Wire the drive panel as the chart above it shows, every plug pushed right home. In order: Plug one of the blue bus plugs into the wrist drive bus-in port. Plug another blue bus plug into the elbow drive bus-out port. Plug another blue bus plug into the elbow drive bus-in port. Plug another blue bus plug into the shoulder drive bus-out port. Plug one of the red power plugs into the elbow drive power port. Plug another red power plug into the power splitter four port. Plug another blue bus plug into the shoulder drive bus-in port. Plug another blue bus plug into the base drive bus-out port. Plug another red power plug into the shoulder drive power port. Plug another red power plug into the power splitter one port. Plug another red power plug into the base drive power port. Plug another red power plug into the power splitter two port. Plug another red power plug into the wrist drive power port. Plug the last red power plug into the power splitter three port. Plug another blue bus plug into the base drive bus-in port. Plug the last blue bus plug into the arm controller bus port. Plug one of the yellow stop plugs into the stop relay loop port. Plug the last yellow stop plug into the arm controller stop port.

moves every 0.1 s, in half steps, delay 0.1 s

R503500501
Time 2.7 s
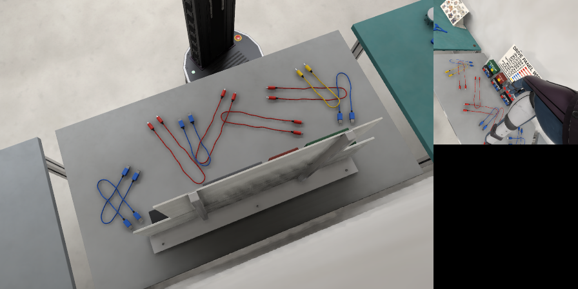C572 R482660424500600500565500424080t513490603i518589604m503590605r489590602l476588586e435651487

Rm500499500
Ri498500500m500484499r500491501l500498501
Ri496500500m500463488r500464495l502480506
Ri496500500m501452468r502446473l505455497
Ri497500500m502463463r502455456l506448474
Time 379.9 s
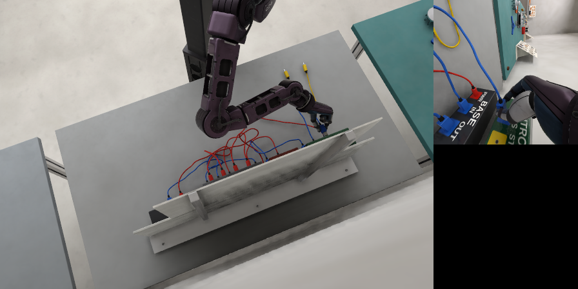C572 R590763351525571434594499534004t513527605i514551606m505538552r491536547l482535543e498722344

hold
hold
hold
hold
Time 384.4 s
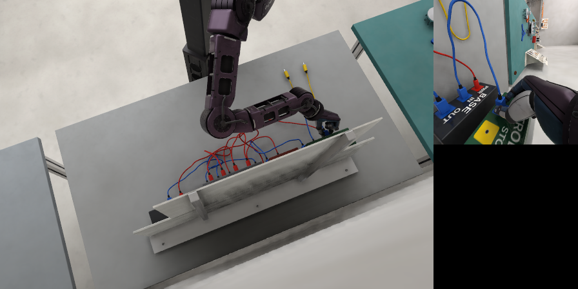C572 R593762345523573436588513546002t520530604i513551606m505538552r491536547l482535543e502715339

R502504495503520485500
R500504500506522481500
R500504504503518485500
hold
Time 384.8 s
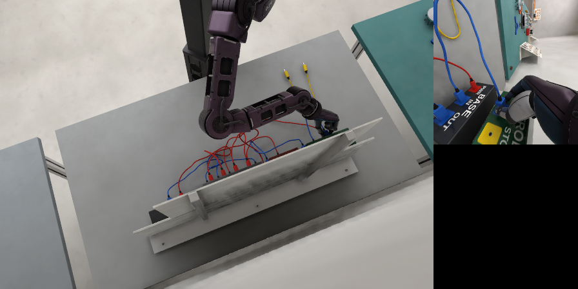C572 R592762345523573436593503536002t517529604i513551606m505538552r491536547l482535543e500718340

R503502501500504496500
Rt503532483
R502500499500502500500
hold
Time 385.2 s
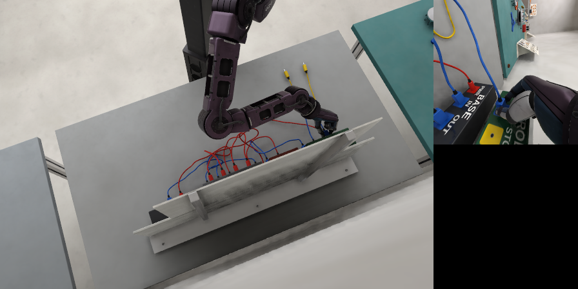C572 R592762345523573435594501534003t516529604i513551606m505538552r491536547l482535543e500719341

hold
Rt504531484i507469482
Rt502516494i503484494
Rt500499500i500501500
Rt500498500i500502500
Rt499496500i499504500
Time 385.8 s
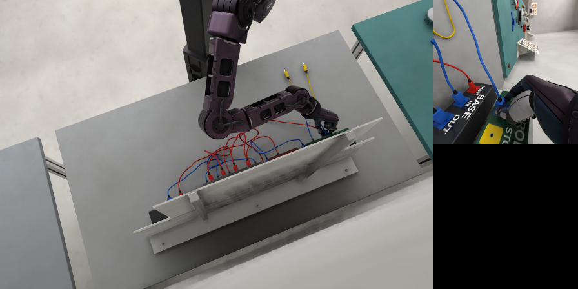C572 R592762345522573435594501533005t516527605i513552606m505538552r491536547l482535543e500720341

Rt498489500i499510499m500499502r500500501l500499502
R502500504t497481499i499517498m500500504r500499503
Rt498486500i500513499m500499507r501497504l501498505
Rt498493500i500506500m500499507r500499505l500499503
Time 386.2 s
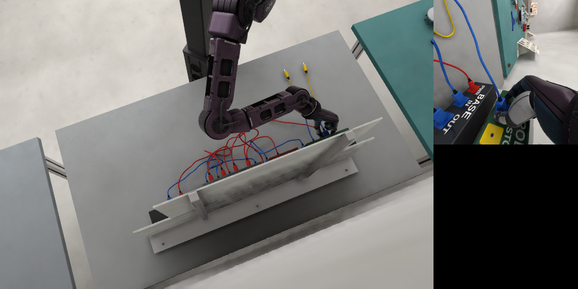C572 R593762345522573435594501533024t514514604i512565605m505538555r491535549l481534545e500720342

Rm500499506l500500503
Rr500501503l500500501
R495492516r500500502l500500501
R486480539m500500501r500500502l500500501
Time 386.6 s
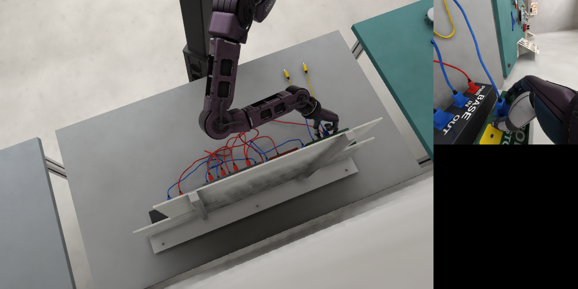C572 R593762345522573435594501533028t513511605i512567605m505536562r492534553l482534548e500720342

R484472569505498502500
R487472594517498507500r500500501
R497482609531498513500l501500501
R510498612545496518500e553528511
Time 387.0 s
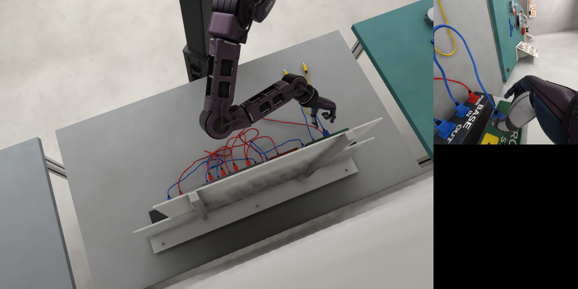C572 R590757360521578441594501534028t513511605i512567605m505536562r491534555l481534549e503724343

R523516612556494521500
R534530606562492525500l500499501
R540540601564492528500
R544546594566492529500
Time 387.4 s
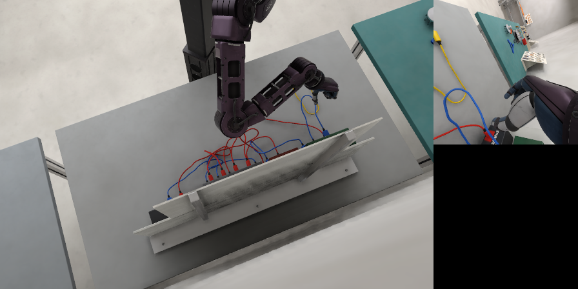C572 R594762382510596474592501538028t513511605i512567605m505536562r492534555l482533550e516730347

R544546583564494528500
R542544569561494527500
R536540553556494526500
R531534543553496525500
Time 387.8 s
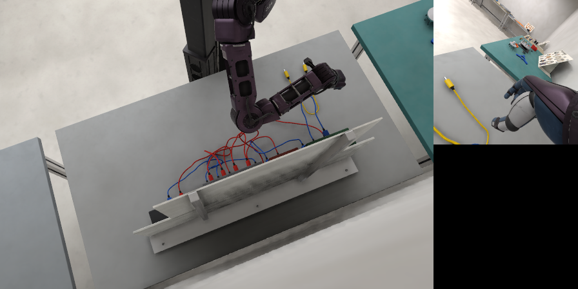C572 R602771399491598516590501543028t513511605i512567605m505536562r492534555l482533550e527735353

R524526530549496522500
R517520520545496522500
R511514512537496519500
R507506505531498516500
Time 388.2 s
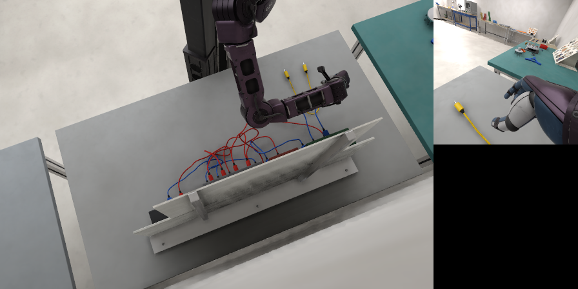C572 R606775404477587543589501546028t513511605i512567605m505536562r492534555l482533550e532737357

R504502503519498511500
R501500502509500504500
R499500503
hold
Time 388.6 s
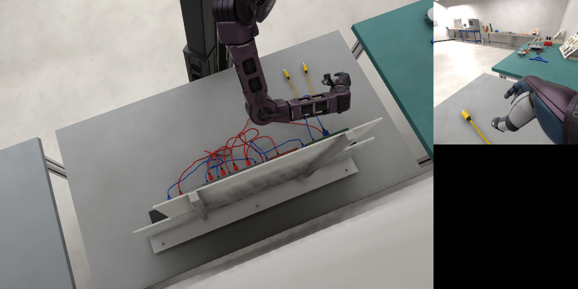C572 R607776405470577556588500548028t513511605i512567605m505536562r492534555l482533550e535738359

hold
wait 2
R499502503
hold
hold
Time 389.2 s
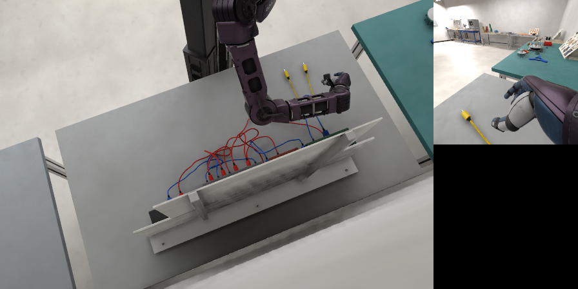C572 R606776405470578555588500547028t513511605i512567605m505536562r492534555l482533550e535738359

hold
B499501499
B495508490
B488519475
R497498508 B480532458
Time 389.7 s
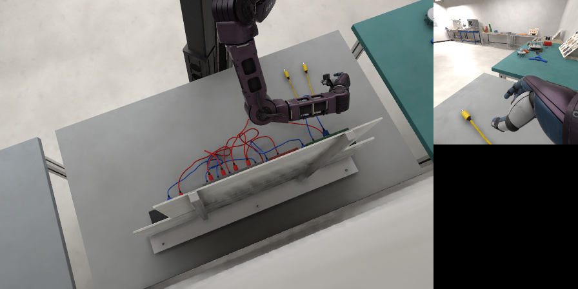C572 R605776405471577556589500546028t513511605i512567605m505536562r492534555l482533550e531738363

B474541446
B471547439
B470550436
B471548438
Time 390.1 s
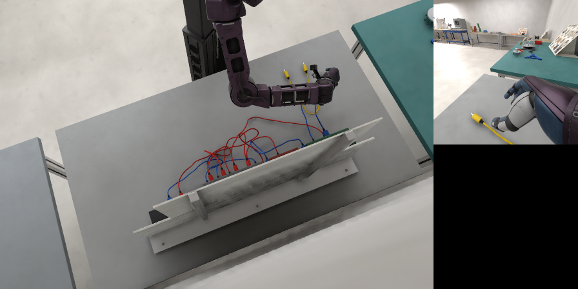C572 R597776413479578559595500533028t513511605i512567605m505536562r492534555l482533550e519738379

B474542445
B480532458
B487521473
R501502493
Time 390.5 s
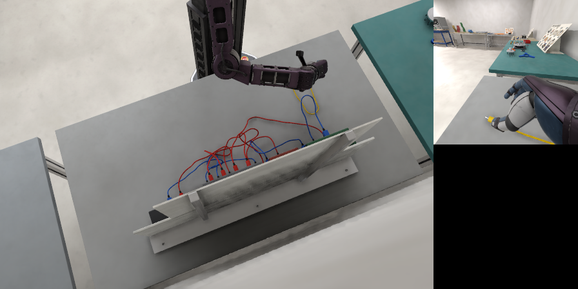C572 R590776423490578562599500516028t513511605i512567605m505536562r492534555l482533550e507738403

hold
hold
hold
hold
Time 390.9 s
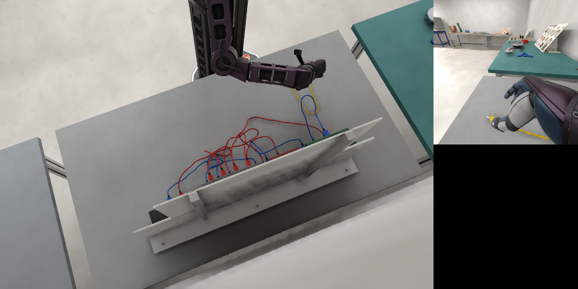C572 R590776422491578562599500515028t513511605i512567605m505536562r492534555l482533550e507738403

hold
hold
hold
R501504502
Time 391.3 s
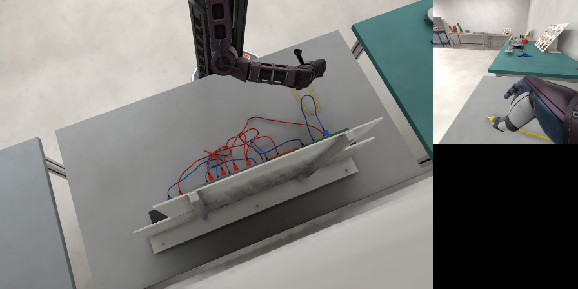C572 R590776423490578562599500515028t513511605i512567605m505536562r492534555l482533550e507738403

R504526507
R506552512
R505564513
R504558512
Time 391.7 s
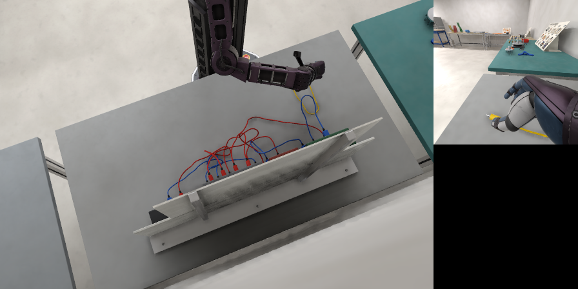C572 R590783424490577563599500515028t513511605i512567605m505536562r492534555l482533550e509740406

R502538508
R500516504
hold
hold
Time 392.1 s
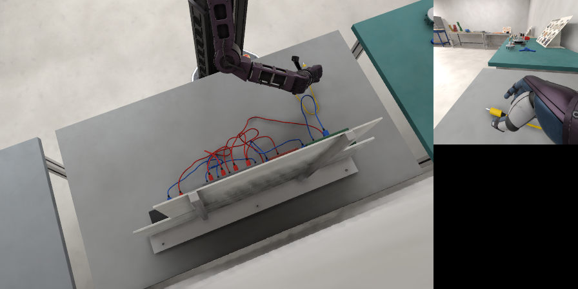C572 R591789425490577562599500515028t513511605i512567605m505536562r492534555l482533550e510742408

hold
hold
R503498501
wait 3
R501510511500498500500t500505500i500495500
R503520519
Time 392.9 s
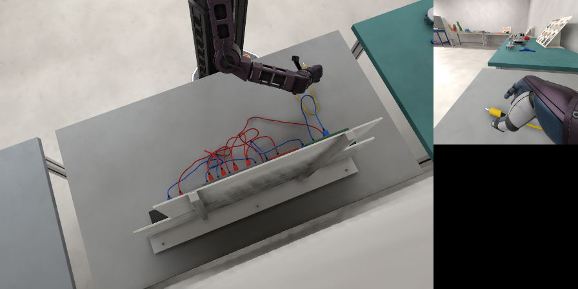C572 R591789425490578562599500515028t513511605i512567605m505536562r492534555l482533550e510742409

R502528521500496500500t500505500i501495500
R501532520497496499500t500505500i501495500
R501532515t500504500i500495500
R501528511t500504500i500495500
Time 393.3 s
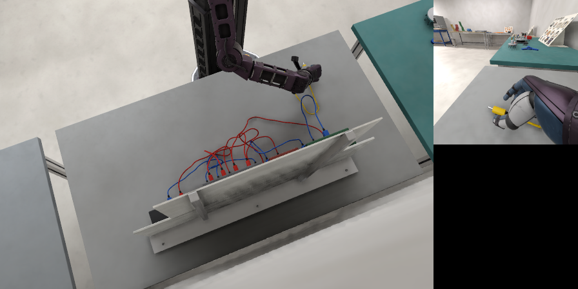C572 R591795428489578562598500517019t513517605i513561605m505536562r492534555l482533550e512744412

R501520506500500500500t500505500i500495500
R502512504i500495500
Rt500505500i500495500
Rt499505500i500495500
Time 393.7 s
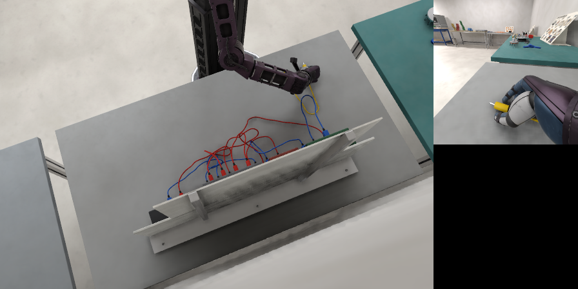C572 R591798429489578562598500518012t514521605i513555606m505536562r492534555l482533550e513744413

Rt499505500i500494500
Rt499505500i501494500
Rt499506500i501494500
Rt499503499i500497499
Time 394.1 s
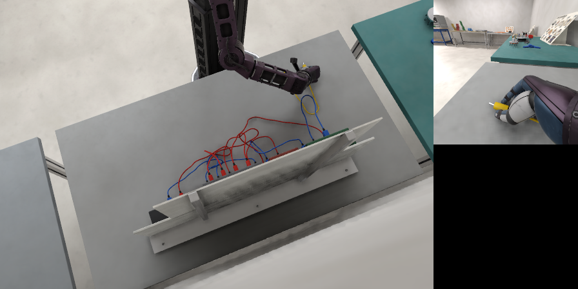C572 R591798429489578562598500518005t514525605i513550606m505536562r492534555l482533550e513744413

Rt499510496i501490496m500500499r500500499l501500499
Rt500519493i503482492m500500497r500500497l501500498
Rt502525489i505477488
Rt501521492i503481491m500500497l501500498
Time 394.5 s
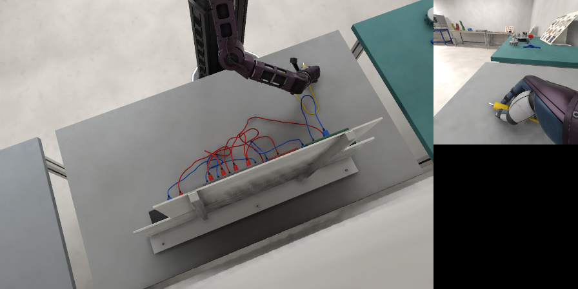C572 R591798429489578562598500518002t514527604i515548605m505536561r492534554l482533549e513744413

Rt501522491i502479490m500500497r500500498l501500498
R497486499t500514495i502487495r500500498
R490462494t500512496i501489496m500500497r500500498l500500498
R476444483499510503500t502512496r500500498l500500498
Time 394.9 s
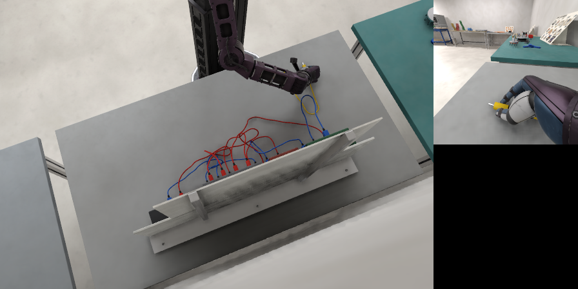C572 R591797429489578562598500517002t513528604i515548605m505537557r492534551l483533547e511744411

R456444471499528507500t502513496i501487495m500500497r500500498
R436450458498544510500t503516494i502484493r500500498l500500498
R419456447499554512500t503519493i503482492m500500498r500501498
R408460439500560513500t504521492i504480491m500501498l500501499
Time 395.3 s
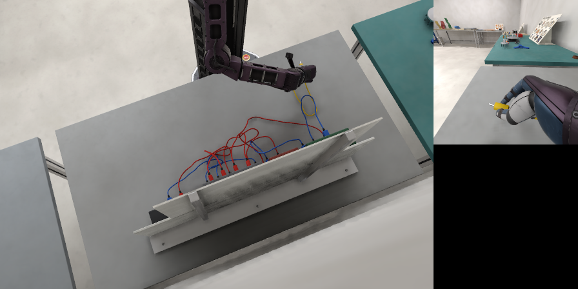C572 R581786422498578562600505497002t513527604i513548605m506537554r492534549l482533545e492740407

R401466434503562514500t504524490i505478489l500501499
R398472433503562514500t504526488i505476487r500501499
R398476431505564515500l500501499
R400478432507564514500
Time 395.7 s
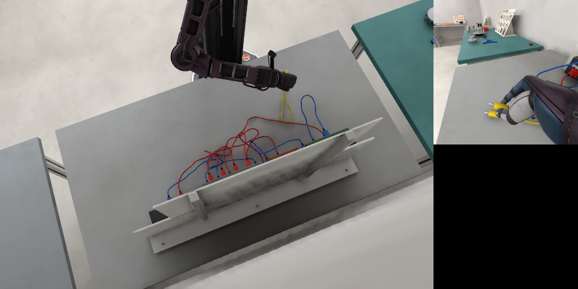C572 R562780409517578560589514456002t514528604i513548605m506538553r492535548l482534543e467729407

R405480436509562513500r499501499
R415484443508560512500
R425488450509556509500
R435490457509554509500
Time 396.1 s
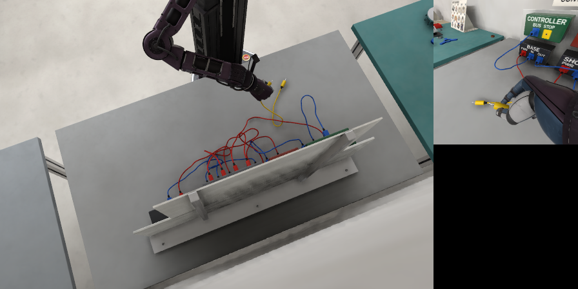C572 R544776396535577553562524425002t514528604i513548605m506538553r491536547l482535543e451716409

R443492464511554508500
R454494472511554508500
R464496478512554505500
R475498486510550506500e482512531
